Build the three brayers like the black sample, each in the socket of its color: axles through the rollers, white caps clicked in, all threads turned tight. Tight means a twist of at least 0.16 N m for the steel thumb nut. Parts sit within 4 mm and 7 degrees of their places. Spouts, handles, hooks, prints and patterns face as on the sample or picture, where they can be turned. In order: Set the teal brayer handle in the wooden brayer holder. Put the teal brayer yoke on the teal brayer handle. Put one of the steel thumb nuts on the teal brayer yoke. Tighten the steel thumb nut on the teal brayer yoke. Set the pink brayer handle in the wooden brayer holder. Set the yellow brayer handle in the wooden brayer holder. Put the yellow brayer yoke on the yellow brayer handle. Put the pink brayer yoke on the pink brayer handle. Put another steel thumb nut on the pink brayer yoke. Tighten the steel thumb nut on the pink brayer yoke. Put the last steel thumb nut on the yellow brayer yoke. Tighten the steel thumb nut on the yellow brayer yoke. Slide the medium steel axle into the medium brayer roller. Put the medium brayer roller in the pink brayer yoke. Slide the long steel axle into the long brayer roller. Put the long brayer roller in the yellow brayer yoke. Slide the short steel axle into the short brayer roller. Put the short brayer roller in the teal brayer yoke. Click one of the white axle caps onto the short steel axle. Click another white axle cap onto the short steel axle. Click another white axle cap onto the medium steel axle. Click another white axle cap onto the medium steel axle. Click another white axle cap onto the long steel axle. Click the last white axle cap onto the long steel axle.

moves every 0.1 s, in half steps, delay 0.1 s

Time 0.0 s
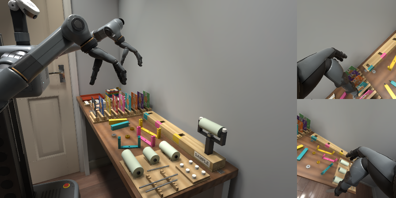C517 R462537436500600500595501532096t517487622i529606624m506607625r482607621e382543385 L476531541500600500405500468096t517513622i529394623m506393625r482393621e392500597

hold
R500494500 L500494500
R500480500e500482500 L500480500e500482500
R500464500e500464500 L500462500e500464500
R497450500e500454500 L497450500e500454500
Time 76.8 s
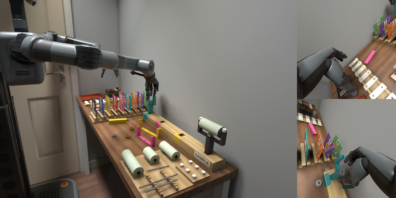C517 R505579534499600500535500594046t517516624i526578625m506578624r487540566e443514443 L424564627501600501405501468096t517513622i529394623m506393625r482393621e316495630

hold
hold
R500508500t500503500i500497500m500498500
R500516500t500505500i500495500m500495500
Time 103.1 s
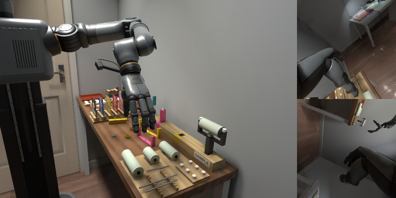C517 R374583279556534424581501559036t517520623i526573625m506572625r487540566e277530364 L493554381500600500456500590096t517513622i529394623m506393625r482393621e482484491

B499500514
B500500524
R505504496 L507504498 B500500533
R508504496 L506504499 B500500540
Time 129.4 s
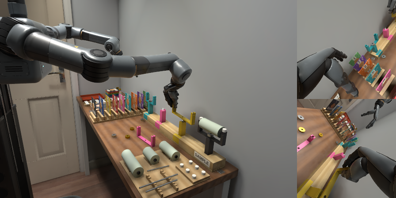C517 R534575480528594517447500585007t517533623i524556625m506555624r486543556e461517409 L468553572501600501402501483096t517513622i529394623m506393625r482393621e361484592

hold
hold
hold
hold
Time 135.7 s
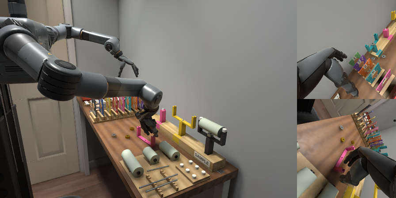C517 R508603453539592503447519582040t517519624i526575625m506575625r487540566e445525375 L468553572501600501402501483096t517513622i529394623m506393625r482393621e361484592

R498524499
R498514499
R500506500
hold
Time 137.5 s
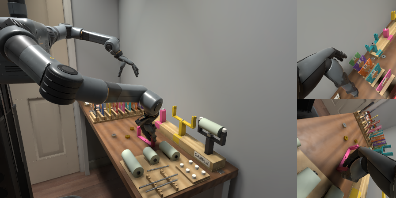C517 R508607453538592504446519582011t517532624i525559625m506558626r487540566e445526376 L468553572501600500402501483096t517513622i529394623m506393625r482393621e361484592

Rt500502499i500498499m500498499
Rt501510497i500496498m500495497r500500499
Rt502518494i499493497m500493496r500500497
Rt502522492i499490496m500491495
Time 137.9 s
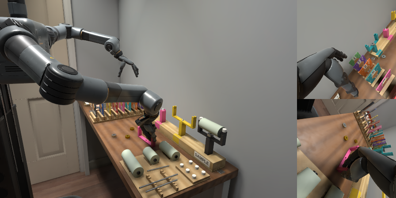C517 R508607453538592504446519582008t517532624i524557625m506557625r487540565e445526376 L468553572501600500402501483096t517513622i529394623m506393625r482393621e361484592

Rr500500497
Rt502520493m500490495r500500497
hold
Ri499490496r500500497
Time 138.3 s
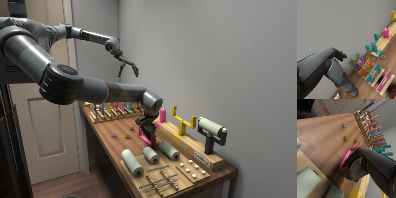C517 R508607453538592504446519582007t517533623i524557625m506556625r487541561e445526376 L468553572501600500402501483096t517513622i529394623m506393625r482393621e361484592

hold
Rm500491496r500500497
R500496500
R500490500
R502472504r500501498
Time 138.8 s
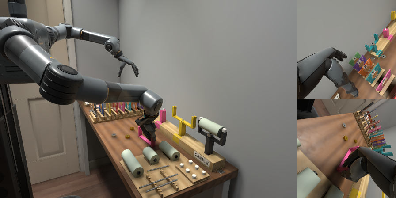C517 R508606453538592504446519582007t517533623i524557625m506556625r487540558e445526375 L468553572501600500402501483096t517513622i529394623m506393625r482393621e361484592

R504450508500502500500
R509430514500506500500e512466494
R517418527500508500500m500490495r500502499
R525414543500508500500
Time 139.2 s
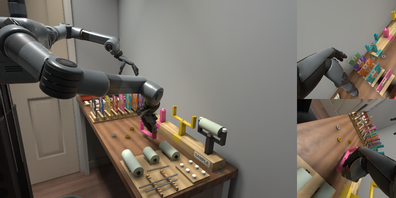C517 R510593456539592503449519584007t517534623i524557625m506557625r487542557e447520375 L468553572501600501402501483096t517513622i529394623m506393625r482393621e361484592

R533420556499508502500
R541428567499508502500
R543438576500508500500
R547450581500508500500
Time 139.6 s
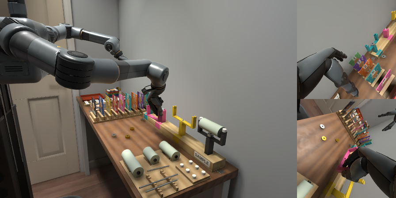C517 R518577470538593500454519587007t517534623i524557625m506557625r486543556e455517385 L468553572501600501402501483096t517513622i529394623m506393625r482393621e361484592

R550462584500508500500
R545478577501506498500
R537494564500506497500
R527506542
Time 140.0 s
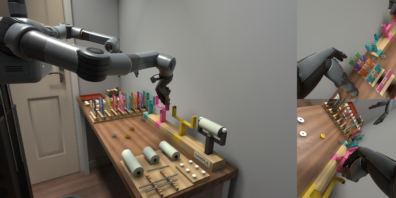C517 R527572486538592498459519589007t517534623i524557625m506557625r486543556e461516404 L468553572501600501402501483096t517513622i529394623m506393625r482393621e361484592

R515510521
R505508506
hold
R498500499
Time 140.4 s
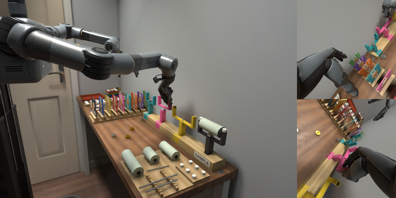C517 R530574489538592497460520589007t517534623i524557625m506557625r486543556e461516408 L468553572501600501402501483096t517513622i529394623m506393625r482393621e361484592

hold
hold
R501504498511492505500
R501506496520484507500
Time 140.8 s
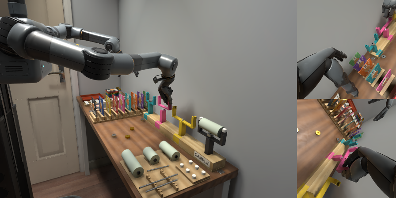C517 R529574489537593501457517589007t517534623i524557625m506557625r486543556e461517408 L468553572501600500402501483096t517513622i529394623m506393625r482393621e361484592

R501506496515488506500
hold
hold
hold
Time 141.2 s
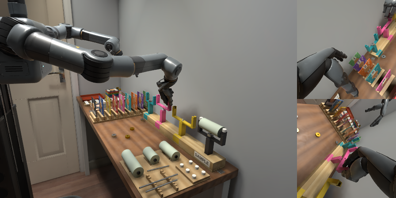C517 R530575489534593509452509587007t517534623i524557625m506557625r486543556e461518408 L468553572501600501402501483096t517513622i529394623m506393625r482393621e361484592

hold
hold
R500502497
R498504499500500497500
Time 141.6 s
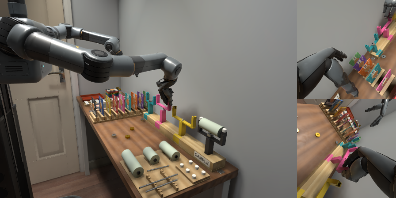C517 R529575489535593509452509587007t517534623i524557625m506557625r486543556e461518408 L468553572501600501402501483096t517513622i529394623m506393625r482393621e361484592

R498506499
R497508498502500497500
R495510496505500494500
R494510495505500489500e494506471
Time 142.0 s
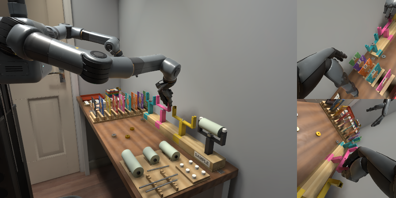C517 R529577488538592510453510588007t517534623i524557625m506557625r486543556e460520406 L468553572501600500402501483096t517513622i529394623m506393625r482393621e361484592

R494510495505500489500
R495510496504500491500
R500508500501500498500
R503506502497500508500
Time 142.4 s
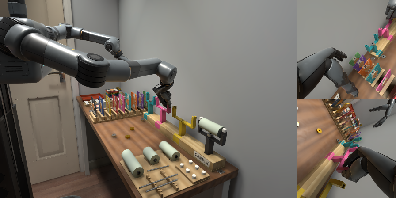C517 R528579488543590512453510588007t517534623i524557625m506557625r486543556e459521402 L468553572501600501402501483096t517513622i529394623m506393625r482393621e361484592

R506506505493500512500
R506504505493500512500
R502500504496500509500
hold
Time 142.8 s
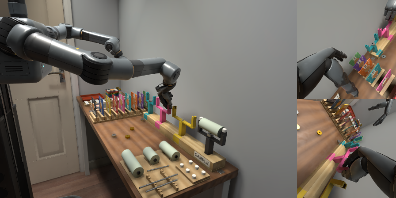C517 R529580489535593509452510587007t517534623i524557625m506557625r486543556e460519408 L468553572501600500402501483096t517513622i529394623m506393625r482393621e361484592

hold
hold
R501500498
hold
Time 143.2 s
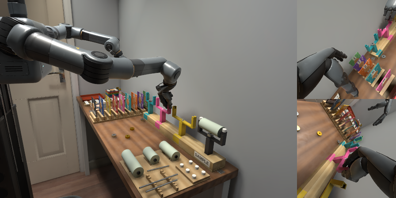C517 R529579488535593508452510587007t517534623i524557625m506557625r486543556e460519408 L468553572501600501402501483096t517513622i529394623m506393625r482393621e361484592

Rt501510497i500495498m500495497
Rt500501500i500499500m500499500
Rt500499500i500501500m500501500
Rt500498500i500501500m500501500
Rt500498500i500502500m500502500
Rt500498500i500503500m500503500
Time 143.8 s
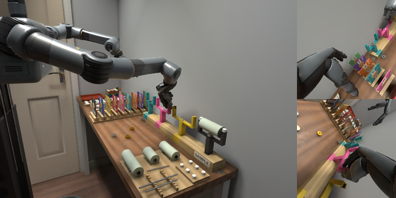C517 R529579488535593509452510587012t517531624i525559625m506559625r486543556e460519408 L468553572501600500402501483096t517513622i529394623m506393625r482393621e361484592

Rt500495500i501506500m500507500r500498504
Rt500497500m500506499r500497506
Rt500499500i500503500m500504499r500498507
Rr500499506
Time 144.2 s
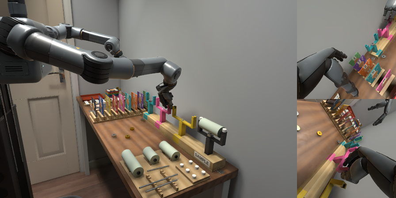C517 R529579488535593509452510587021t517528624i525565625m506565625r487540561e460519408 L468553572501600500402501483096t517513622i529394623m506393625r482393621e361484592

Rr500500505
hold
hold
R500496500
R500488500
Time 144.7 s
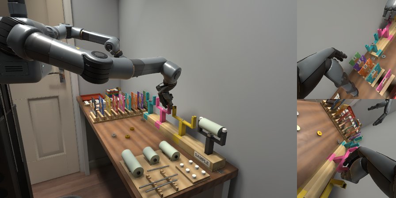C517 R529579488535593508452510587020t517528624i525565625m506565624r487540566e460519408 L468553572501600500402501483096t517513622i529394623m506393625r482393621e361484592

R500478500
R500472500
R500468500
R500466500
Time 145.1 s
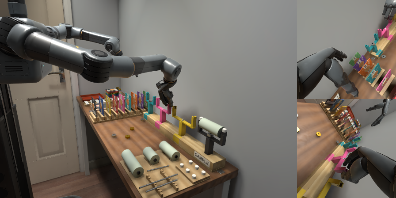C517 R529575488535593508452510587020t517528624i525565625m506565624r487540566e461517407 L468553572501600500402501483096t517513622i529394623m506393625r482393621e361484592

R500472500
R500480500
hold
hold
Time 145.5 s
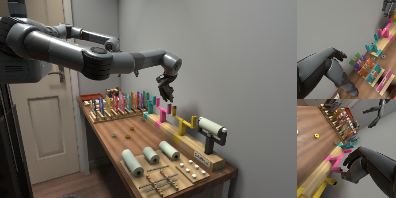C517 R529569488535593509452510587020t517528624i525565625m506565624r487540566e461516407 L468553572501600500402501483096t517513622i529394623m506393625r482393621e361484592

hold
Rt500499500i500502500m500499500
Rt500490502i501512502m500493496
Rt500476502i503526502m500480477
Rt500465499i503534499m500479460
